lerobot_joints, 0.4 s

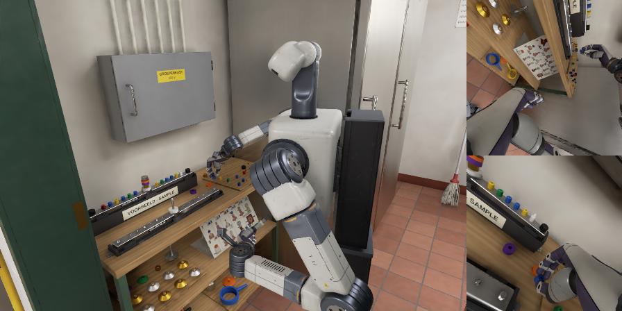R joints 74 70 -95 116 -150 62 -97, 547 -343 84, 12 -4 -99, 95 -29 12, 7, tips 15 35 124, 24 58 125, 6 56 125, -10 43 56, -22 42 51. L joints -36 7 -14 122 77 -64 45, 215 -46 53, -29 -92 26, -64 38 66, 96, tips 15 12 123, 21 -106 124, 4 -106 125, -13 -107 122, -28 -104 102. Torso joints 693. Base. Camera -86 813 662, 38 -86 -34, -92 -39 -4
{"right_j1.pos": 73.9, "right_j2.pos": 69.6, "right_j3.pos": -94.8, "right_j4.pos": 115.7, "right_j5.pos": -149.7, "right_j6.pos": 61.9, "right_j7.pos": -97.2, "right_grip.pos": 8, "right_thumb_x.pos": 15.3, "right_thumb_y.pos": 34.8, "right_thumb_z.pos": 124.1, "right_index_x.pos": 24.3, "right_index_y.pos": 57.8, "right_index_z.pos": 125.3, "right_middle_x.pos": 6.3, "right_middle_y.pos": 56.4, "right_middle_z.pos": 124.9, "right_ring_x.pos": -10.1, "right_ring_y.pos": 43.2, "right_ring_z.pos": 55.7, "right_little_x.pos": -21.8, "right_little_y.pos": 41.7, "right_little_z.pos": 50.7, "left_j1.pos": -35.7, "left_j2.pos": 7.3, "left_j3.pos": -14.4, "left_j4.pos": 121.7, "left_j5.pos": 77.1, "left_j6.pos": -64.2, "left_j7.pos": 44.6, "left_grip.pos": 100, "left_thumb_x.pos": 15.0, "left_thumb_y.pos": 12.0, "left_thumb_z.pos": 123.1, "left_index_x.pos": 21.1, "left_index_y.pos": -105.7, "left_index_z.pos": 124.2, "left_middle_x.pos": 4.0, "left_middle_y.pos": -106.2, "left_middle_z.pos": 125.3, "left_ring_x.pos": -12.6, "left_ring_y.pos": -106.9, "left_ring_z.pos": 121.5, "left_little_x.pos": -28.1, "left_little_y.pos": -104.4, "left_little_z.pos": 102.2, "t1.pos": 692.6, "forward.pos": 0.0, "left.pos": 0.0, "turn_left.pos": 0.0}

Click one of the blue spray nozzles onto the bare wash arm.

{"right_j1.pos": 72.4, "right_j2.pos": 53.4, "right_j3.pos": -93.0, "right_j4.pos": 117.5, "right_j5.pos": -152.1, "right_j6.pos": 80.8, "right_j7.pos": -85.1, "right_grip.pos": 0, "right_thumb_x.pos": 17.0, "right_thumb_y.pos": 48.3, "right_thumb_z.pos": 119.4, "right_index_x.pos": 22.5, "right_index_y.pos": 49.8, "right_index_z.pos": 122.4, "right_middle_x.pos": 6.0, "right_middle_y.pos": 50.5, "right_middle_z.pos": 122.0, "right_ring_x.pos": -10.2, "right_ring_y.pos": 43.0, "right_ring_z.pos": 55.6, "right_little_x.pos": -21.3, "right_little_y.pos": 41.5, "right_little_z.pos": 50.9, "left_j1.pos": -35.7, "left_j2.pos": 7.3, "left_j3.pos": -14.4, "left_j4.pos": 121.8, "left_j5.pos": 77.1, "left_j6.pos": -64.3, "left_j7.pos": 44.6, "left_grip.pos": 100, "left_thumb_x.pos": 15.0, "left_thumb_y.pos": 11.9, "left_thumb_z.pos": 123.1, "left_index_x.pos": 21.1, "left_index_y.pos": -105.6, "left_index_z.pos": 124.2, "left_middle_x.pos": 4.0, "left_middle_y.pos": -106.2, "left_middle_z.pos": 125.3, "left_ring_x.pos": -12.6, "left_ring_y.pos": -106.9, "left_ring_z.pos": 121.5, "left_little_x.pos": -28.2, "left_little_y.pos": -104.4, "left_little_z.pos": 102.2, "t1.pos": 692.6, "forward.pos": -0.1, "left.pos": -0.2, "turn_left.pos": 0.0}
